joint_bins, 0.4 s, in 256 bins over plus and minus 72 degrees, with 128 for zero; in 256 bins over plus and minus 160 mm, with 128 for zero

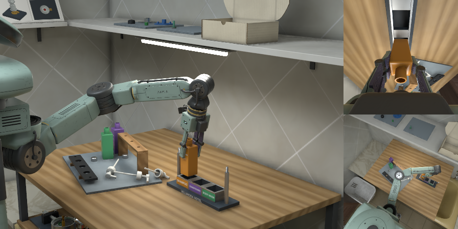R joints -20 108 85 77 -99 -111 32, 766 -141 140, -1 25 -97, -100 -2 0, 43. Torso joints 620. Base. Camera -290 -1495 704, 57 79 -24, 81 -59 0

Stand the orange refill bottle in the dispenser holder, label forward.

127 127 128 129 128 128 128 69 128 128 128 128
